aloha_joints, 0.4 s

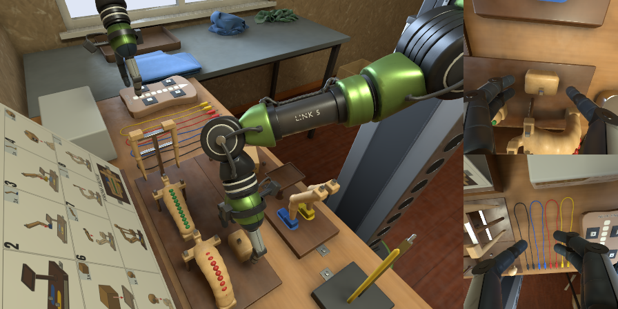R joints 14 36 53 38 -104 72, 648 -298 205, -1 0 -100, 14 -99 0, 41, tips 0 -30 145, 12 28 146, -12 28 146. L joints -19 20 52 -35 -92 -58, 528 133 46, 0 0 -100, -13 99 0, 81, tips 0 49 145, 12 -48 146, -12 -48 146. Torso joints 816. Base. Camera 669 382 558, -30 -66 -69, -92 40 2
[-0.336, 0.357, 0.900, -0.617, -1.606, -1.018, 0.64, 0.000, 0.049, 0.145, 0.012, -0.048, 0.146, -0.012, -0.048, 0.146, 0.250, 0.633, 0.931, 0.659, -1.817, 1.262, 0.32, 0.000, -0.030, 0.145, 0.012, 0.028, 0.146, -0.012, 0.028, 0.146, 0.816, 0.000, 0.000, 0.000]

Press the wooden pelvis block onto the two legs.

[-0.336, 0.393, 0.782, -0.617, -1.538, -0.971, 0.54, 0.000, 0.041, 0.145, 0.012, -0.041, 0.146, -0.012, -0.041, 0.146, 0.250, 0.632, 0.933, 0.659, -1.818, 1.262, 0.32, 0.000, -0.030, 0.145, 0.012, 0.028, 0.146, -0.012, 0.028, 0.146, 0.816, 0.000, 0.000, 0.000]
